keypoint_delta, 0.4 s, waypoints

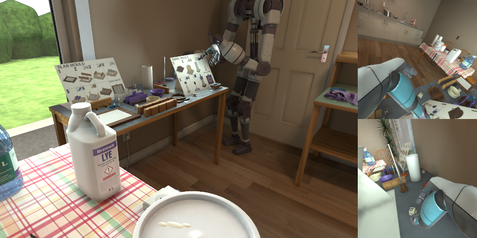R 7 482 2044, 10 76 -64, -99 -1 -17, 20, tips 22 30 153, 22 86 154, 9 54 93. L 205 304 1828, -70 61 -38, -54 -9 84, 119, tips 21 14 152, 30 -130 154, 6 -130 154. Base. Camera 1304, 0 40 92, 100 -1 0

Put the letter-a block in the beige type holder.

R492532477504500501495501501t500500500i500500500m500500500 L499501500501500500502499500t500500500i500500500m500500500
